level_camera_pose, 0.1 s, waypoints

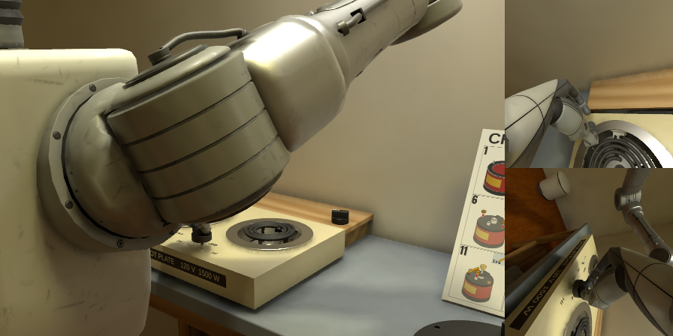R -98 305 842, 35 77 53, -80 -5 60, 0, tips 17 39 133, 17 60 135, 7 49 68, -11 46 60. L -121 282 1128, 12 99 -6, -17 -4 -99, 6, tips 17 -34 122, 19 -67 123, 7 -47 80, -11 -43 71. Base. Camera 412, 0 23 97, 100 2 0
R476576461535577553420495560000t500500500i500500500m500500500r500500500 L470571532512599494483496401006t500500500i500500500m500500500r500500500 B500500500

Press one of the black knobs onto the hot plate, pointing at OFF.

R475576460t505535482i507466481m500499500 L470570532512599494483496401006t500499500r500500499
